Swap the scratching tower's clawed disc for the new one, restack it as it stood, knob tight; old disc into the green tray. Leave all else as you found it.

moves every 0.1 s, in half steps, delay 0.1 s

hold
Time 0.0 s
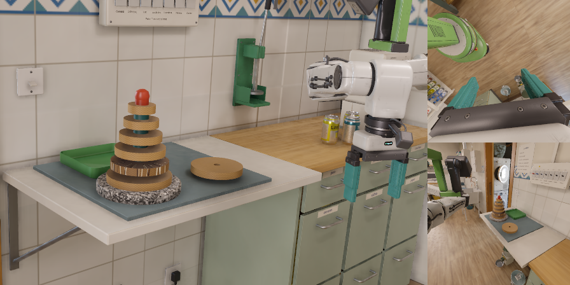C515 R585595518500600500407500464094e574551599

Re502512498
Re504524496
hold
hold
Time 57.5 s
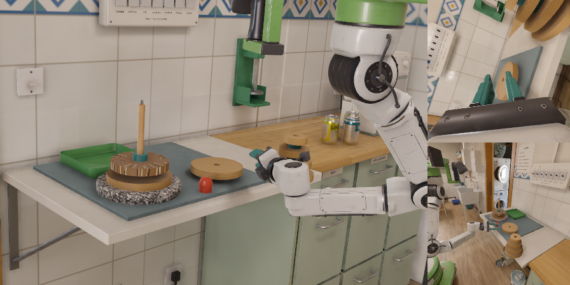C515 R534618656461510592559579516030e637607581

R397470460506476458500e449506564
R395474460506474458530e441504571
R395478458506472456500e433498577
R395480458508470457500e425492581
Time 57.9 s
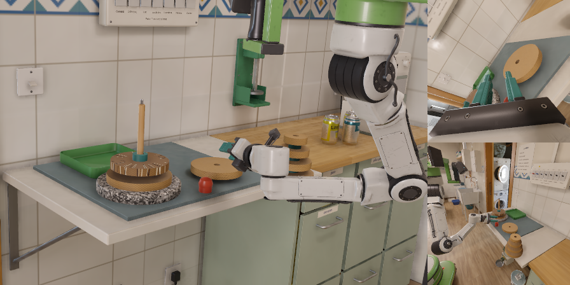C515 R515613649451520585574560529030e628608592

R394482457508468457500e418484583
R394484457509466455500e410476583
R394488456509464455500e404468581
R396492456508462457500
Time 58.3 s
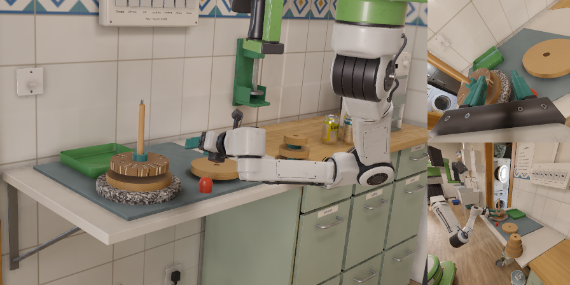C515 R489610639440535572580529553060e605603614

R400492457508464458500
R407494461507468460500
R417504477506474471500
R431514493504480480500
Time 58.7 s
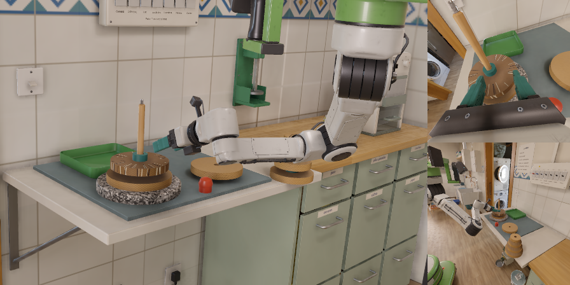C515 R469609632436549559570505571060e584592627

R452520507501490488500
R470520512
R487512511
R497504503500498500500
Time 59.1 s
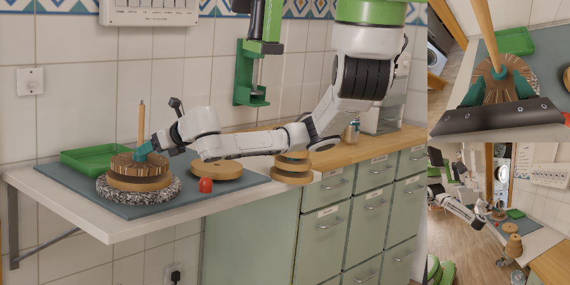C515 R462613634437552557567500574060e578590629

hold
hold
hold
R492504508500500500494
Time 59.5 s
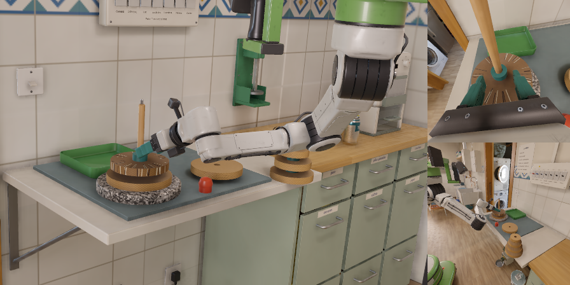C515 R462613634436552556566500575060e578589629

R481512517
R472516525499500502500
R470518527
R473514523
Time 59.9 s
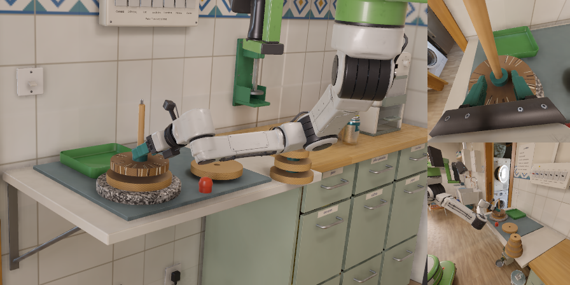C515 R457616639436552556566501575054e575589629

R478508519
R488502511
hold
hold
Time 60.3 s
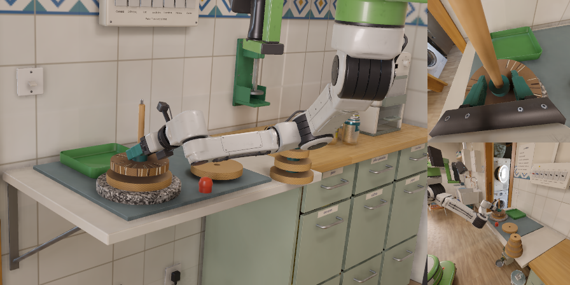C515 R454617641436552556566501575054e573589629

R500498500500500500479
hold
hold
hold
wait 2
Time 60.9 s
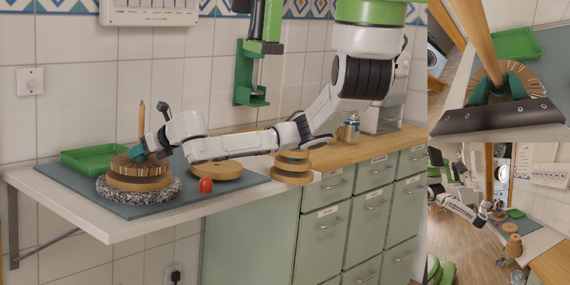C515 R454617641436552556566501575041e573589629

hold
hold
R501486498502500501490
R501468498
R500442500500500500500
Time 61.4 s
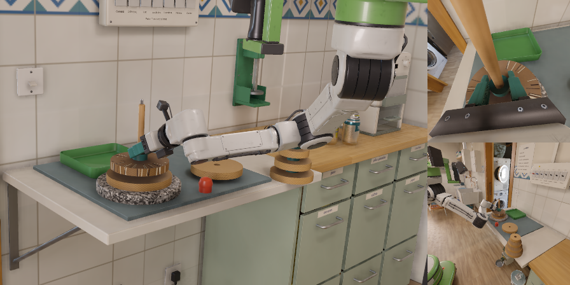C515 R454614641436552557566500575041e573587630

R500420500
R500402500
R500390500
R500386500
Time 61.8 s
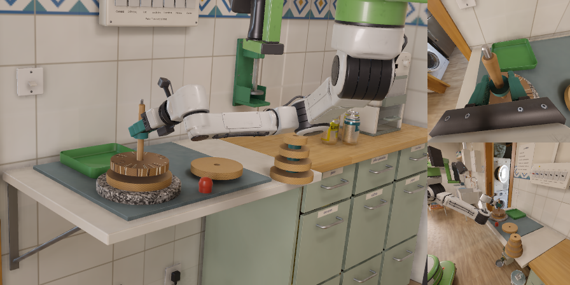C515 R454598641436552556566501575040e571581634

R501386498
R500394500
R503404503500502500500
R515428513500504500500
